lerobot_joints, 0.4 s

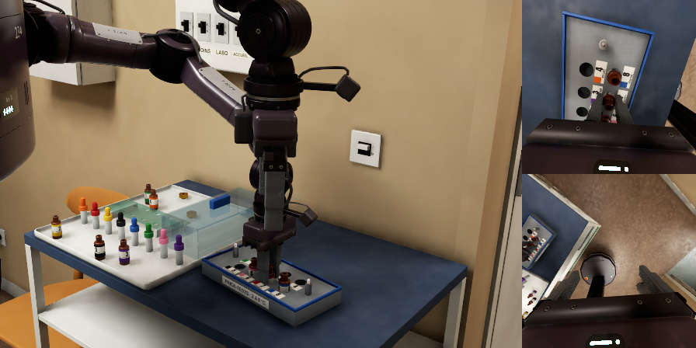R joints 135 33 -130 99 -72 34 148, 505 -201 355, 0 0 -100, 0 -100 0, 110. L joints 80 30 -110 73 -64 -1 90, 536 188 51, 0 0 -100, -70 -72 0, 22. Torso joints 893. Base. Camera 452 -897 620, 6 95 -31, 100 -5 2
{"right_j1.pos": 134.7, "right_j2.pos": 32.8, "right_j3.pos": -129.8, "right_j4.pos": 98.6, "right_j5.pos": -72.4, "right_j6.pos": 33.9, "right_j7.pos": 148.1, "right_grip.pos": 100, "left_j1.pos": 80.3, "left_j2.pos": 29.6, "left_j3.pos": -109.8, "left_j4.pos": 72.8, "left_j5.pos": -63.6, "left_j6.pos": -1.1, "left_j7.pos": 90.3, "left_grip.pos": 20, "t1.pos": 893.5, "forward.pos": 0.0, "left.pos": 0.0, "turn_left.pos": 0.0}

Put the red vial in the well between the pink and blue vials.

{"right_j1.pos": 134.6, "right_j2.pos": 32.8, "right_j3.pos": -129.8, "right_j4.pos": 98.6, "right_j5.pos": -72.4, "right_j6.pos": 34.0, "right_j7.pos": 148.0, "right_grip.pos": 100, "left_j1.pos": 80.2, "left_j2.pos": 29.3, "left_j3.pos": -109.9, "left_j4.pos": 72.4, "left_j5.pos": -63.8, "left_j6.pos": -1.1, "left_j7.pos": 90.3, "left_grip.pos": 30, "t1.pos": 893.4, "forward.pos": -0.1, "left.pos": 0.0, "turn_left.pos": 0.0}
